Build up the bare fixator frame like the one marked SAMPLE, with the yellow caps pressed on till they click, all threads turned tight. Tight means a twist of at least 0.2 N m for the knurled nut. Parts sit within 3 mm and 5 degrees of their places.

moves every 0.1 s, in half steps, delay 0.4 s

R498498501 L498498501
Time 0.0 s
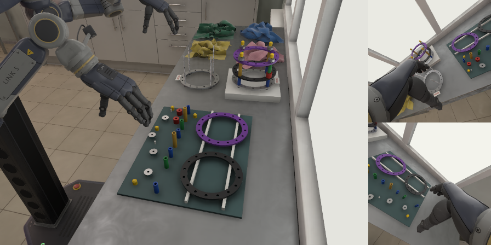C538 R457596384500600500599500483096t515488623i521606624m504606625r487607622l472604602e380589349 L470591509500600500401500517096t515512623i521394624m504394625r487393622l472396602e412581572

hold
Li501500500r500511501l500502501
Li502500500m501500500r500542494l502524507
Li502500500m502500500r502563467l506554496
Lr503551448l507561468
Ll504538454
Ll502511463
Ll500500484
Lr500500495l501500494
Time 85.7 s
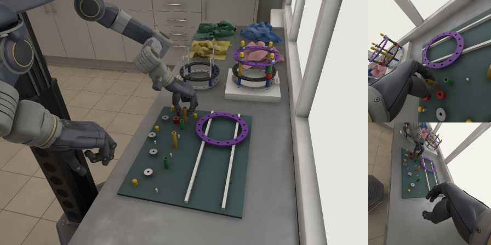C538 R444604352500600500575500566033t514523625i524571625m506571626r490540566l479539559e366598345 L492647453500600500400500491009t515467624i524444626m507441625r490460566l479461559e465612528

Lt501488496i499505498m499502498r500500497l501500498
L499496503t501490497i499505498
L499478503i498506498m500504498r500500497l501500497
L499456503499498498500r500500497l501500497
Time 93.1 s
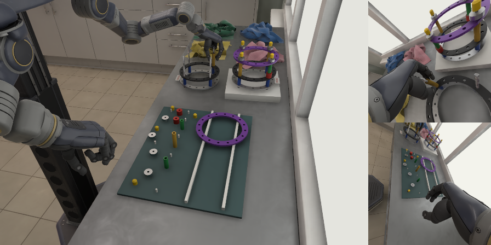C538 R444604352500600500575500566033t514523625i524571625m506571626r490540566l479539559e366598345 L525635540503600499405502470024t515474625i524436626m506434625r490458558l478459553e431611565

Lr500500502
Lr500500502
Ll501500501
L498498501r500501501
L498492501
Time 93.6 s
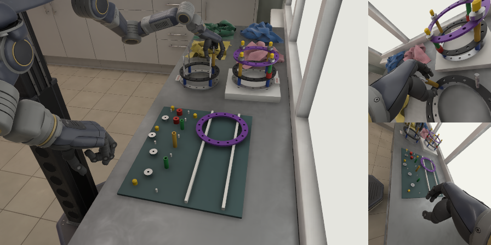C538 R444604352500600500575500566033t514523625i524571625m506571626r490540566l479539559e366598345 L525635540503600499405503470035t515478625i524428626m507429625r490459564l478460558e431611565

L498478501500502500500l500501501
L498462501500504500500
L497438499500506500500e519466520
L497418497500510500500e525454524
L493410488500516500500e528452521
L485414474500522500500e527456517
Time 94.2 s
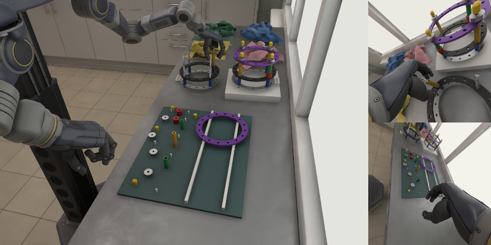C538 R444604352500600500575500566033t514523625i524571625m506571626r490540566l479539559e366598345 L525633540503600499404503471035t515478625i524428626m507429625r490460566l479461559e432610566

L473444451500528500500e517474508
L464476431500534500500e506496500
L460496421500536500500e504508494
L458508422500536500500e501510493
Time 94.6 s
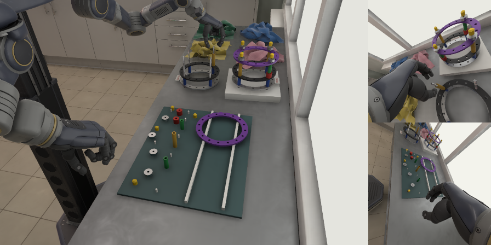C538 R444604352500600500575500566033t514523625i524571625m506571626r490540566l479539559e366598345 L524616539503600499402503478035t515478625i524428626m507429625r490460566l479461560e436602570

L460516426501536502500
L462520427501538502500
L463526429500538500500
L464532431500536500500
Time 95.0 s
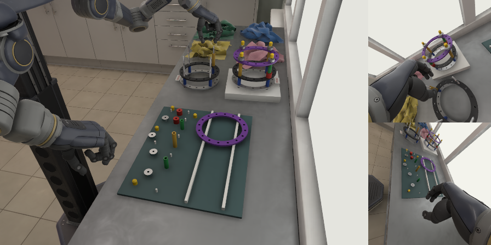C538 R444604352500600500575500566033t514523625i524571625m506571626r490540566l479539559e366598345 L517609525503600499400503503035t515478625i524428626m507429625r490460566l479461560e439599571

L465534432500536500500
L464534435500536500500e499516487
L464536435500536500500e502512488
L466534434500536500500
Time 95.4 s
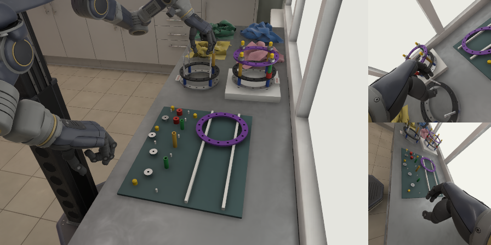C538 R444604352500600500575500566033t514523625i524571625m506571626r490540566l479539559e366598345 L509614509502600499405502531035t515478625i524428626m507429625r490460566l479461560e439603568

L466534434500536500500
L466534436501536502500
L466536434501536502500
L466536434500536500500
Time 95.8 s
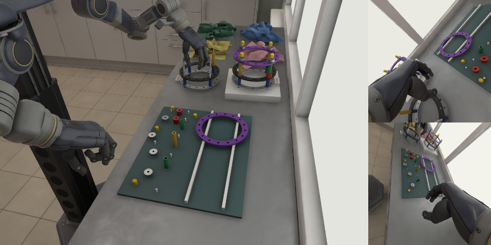C538 R444604352500600500575500566033t514523625i524571625m506571626r490540566l479539559e366598345 L501622494501600499417502556035t515478625i524428626m507429625r490460566l479461560e439607565

L466534436500536500500
L469532442500534500500e523502482
L475536456498528501500
L483538470498522501500
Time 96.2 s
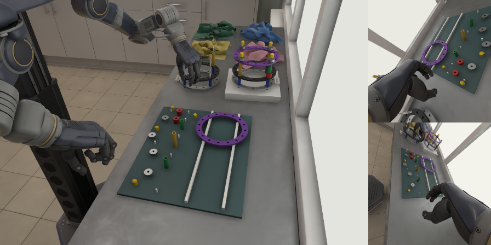C538 R444604352500600500575500566033t514523625i524571625m506571626r490540566l479539559e366598345 L494629479500600500436500577035t515478625i524428626m507429625r490460566l479461560e442611560

L489534485500516500500
L497528497500510500500
L498516501
hold
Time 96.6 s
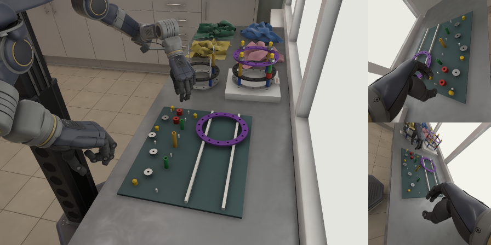C538 R444604352500600500575500566033t514523625i524571625m506571626r490540566l479539559e366598345 L488637466500600500457500590035t515478625i524428626m507429625r490460566l479461560e446612556

hold
hold
hold
hold
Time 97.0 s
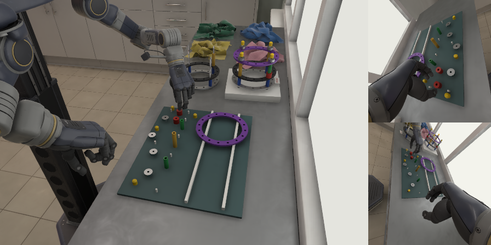C538 R444604352500600500575500566033t514523625i524571625m506571626r490540566l479539559e366598345 L486644464500600500465500594035t515478625i524428626m507429625r490460566l479461560e445614555

L499500503
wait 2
L499498503
hold
L499502503
L496518502
L494534502
L496538502
L498530501
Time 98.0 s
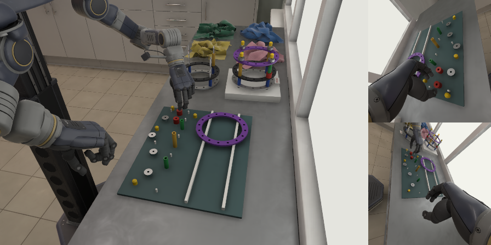C538 R444604352500600500575500566033t514523625i524571625m506571626r490540566l479539559e366598345 L487644464500600500465500594035t515478625i524428626m507429625r490460566l479461560e445614555

L498516501
hold
hold
hold
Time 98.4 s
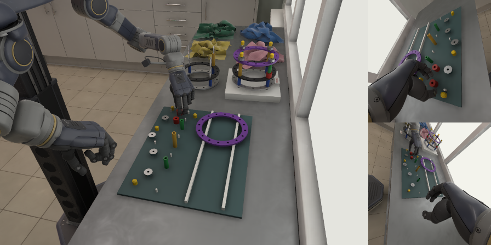C538 R444604352500600500575500566033t514523625i524571625m506571626r490540566l479539559e366598345 L486651464500600500465500594035t515478625i524428626m507429625r490460566l479461560e441616554

Lt500494500i500507500m500505500
hold
Lt500494500i500508500m500505500
Lt500494500i500508500m500506500
Lt500495500i500507500m500505500
Lt500495500i500508499m500506500
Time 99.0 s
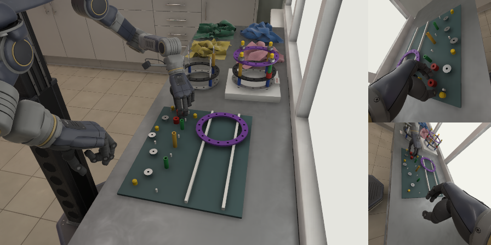C538 R444604352500600500575500566033t514523625i524571625m506571626r490540566l479539559e366598345 L486652464500600500465500594033t515477625i524430626m507430625r490460566l479461560e440617554

Lt500500499i499503499m500506500
Lm500506500
Lt501494499i499505499m500501499
Lt501488498i499506499m500501499r500500499l500499499
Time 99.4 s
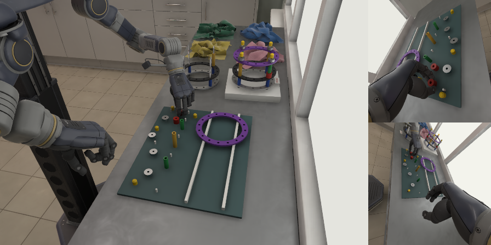C538 R444604352500600500575500566033t514523625i524571625m506571626r490540566l479539559e366598345 L486652464500600500465500594017t515470625i524439627m507437626r490460566l479461560e440617554

Lt501485497i499507498m500501498r500500497l501500497
Lt501487497m499503498
L499488503m499504498r500500497l501500497
L499468503500498500500t502489497r500500497l501500497
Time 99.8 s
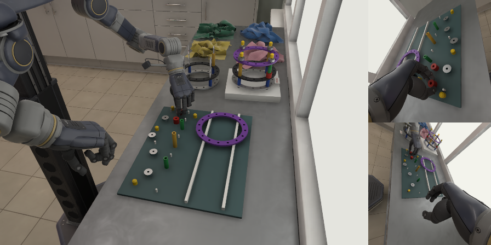C538 R444604352500600500575500566033t514523625i524571625m506571626r490540566l479539559e366598345 L486652464500600500465500594016t515472625i524441626m507442626r490460566l479461560e440617554

L500442504500492500500e525480507
L501420508500486500500t502488497i498508498r500500497l500500498e534472507
L511418521500480500500i498508497r500500497l500500498
L524434542500470500500l500499498
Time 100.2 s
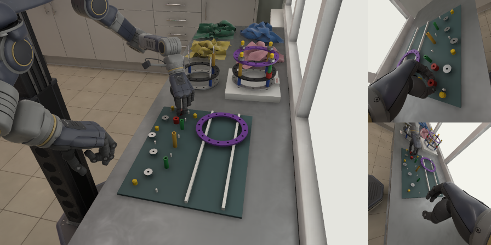C538 R444604352500600500575500566033t514523625i524571625m506571626r490540566l479539559e366598345 L486651464500600500465500594014t514469625i525441626m506441625r490460563l479461557e441617554

L534452555500464500500t502487497i498509497r500499498l500499498
L539464562500462500500m500505498
L538468560500464500500t502487496r499499499l500499499
L538470560500464500500r499499499
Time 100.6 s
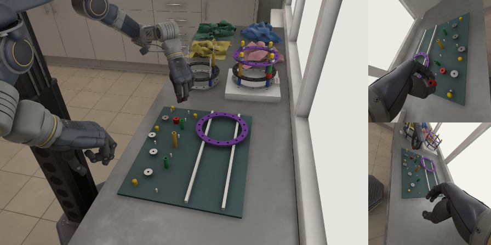C538 R444604352500600500575500566033t514523625i524571625m506571626r490540566l479539559e366598345 L488636466500600500455500589014t514469625i524441627m506441625r491460559l479461554e446612556

L538472560500462500500l500499499e496484517
L536472559502462499500t502486496i498510497r500499499l500499499e501480517
L536470559502464499500r500499499e504482514
L538470558499464498500r500498499e506484508
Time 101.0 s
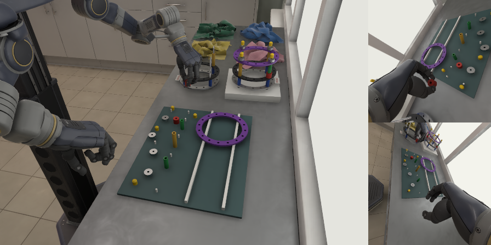C538 R444604352500600500575500566033t514523625i524571625m506571626r490540566l479539559e366598345 L496627479500600500432500574014t514469625i524441626m506441625r490459557l479460552e445609560

L538470558500462500500e508482509
L537470561500462500500e509478511
L538470558500464500500
L537470556500466500500
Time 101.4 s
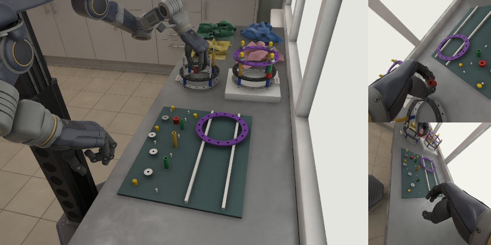C538 R444604352500600500575500566033t514523625i524571625m506571626r490540566l479539559e366598345 L505620491500600500414500552013t514469625i524441627m506441625r490458556l478458551e444606563

L529478548502470499500
L523492538502474499500
L515508524500480500500
L505520513500486500500
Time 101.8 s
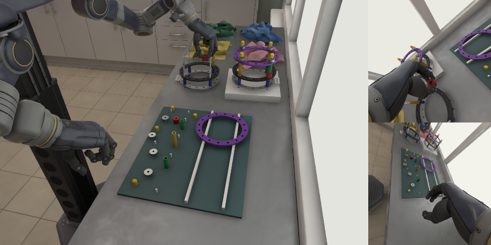C538 R444604352500600500575500566033t514523625i524571625m506571626r490540566l479539559e366598345 L514614504500600499403500525013t514469625i524441627m506441625r490457556l478458551e446602565

L500520504502492499500
hold
hold
L498500501499500498500
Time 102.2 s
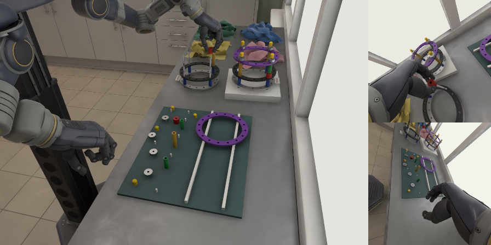C538 R444604352500600500575500566033t514523625i524571625m506571626r490540566l479539559e366598345 L519612513500600500400500505013t514469625i524441627m506441625r490457556l478458551e448600565

hold
hold
L496500502
L496504500498500501500
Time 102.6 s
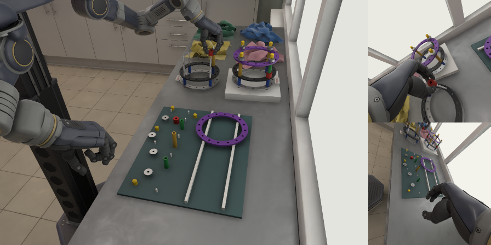C538 R444604352500600500575500566033t514523625i524571625m506571626r490540566l479539559e366598345 L520615513500600500400500502013t514469625i524441627m506441625r490457556l478458551e447601565

L495508498
L496508500
L498506501499500498500
L498506501
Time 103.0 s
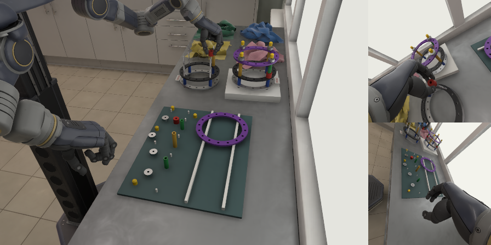C538 R444604352500600500575500566033t514523625i524571625m506571626r490540566l479539559e366598345 L519615513501600500400501502013t514469625i524441627m506441625r490457556l478458551e446602565

L498508501
L498508501
L498506501e499498503
L498506501
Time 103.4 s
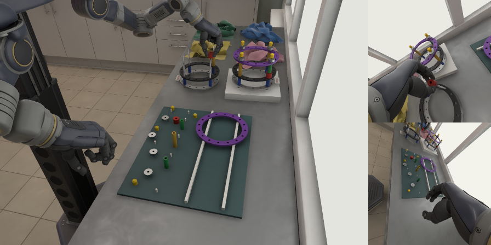C538 R444604352500600500575500566033t514523625i524571625m506571626r490540566l479539559e366598345 L519617513501600499400501502013t514469625i524441627m506441625r490457556l478458551e445603564

L498506501
hold
hold
hold
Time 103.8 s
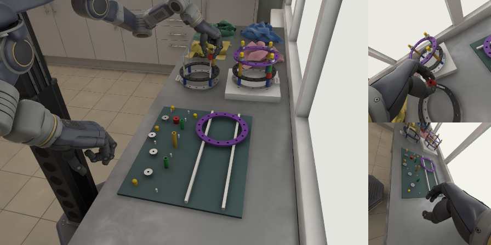C538 R444604352500600500575500566033t514523625i524571625m506571626r490540566l479539559e366598345 L519619513501600499400501502013t514469625i524441627m506441625r490457556l478458551e444604564

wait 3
L497498499
hold
hold
L498520501498500501500
L498542501494500500500
L499556503480500500500
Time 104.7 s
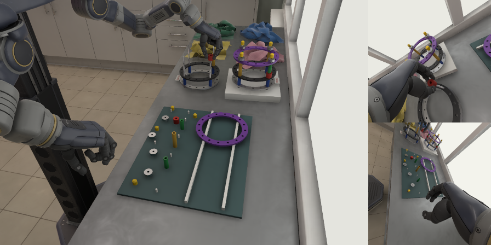C538 R444604352500600500575500566033t514523625i524571625m506571626r490540566l479539559e366598345 L519619513501600499400501502013t514469625i524441627m506441625r490457556l478458551e444604565

L498560505471500499500e440550486
L499556507471500499500
L498546505474500500500
L497538503483500501500
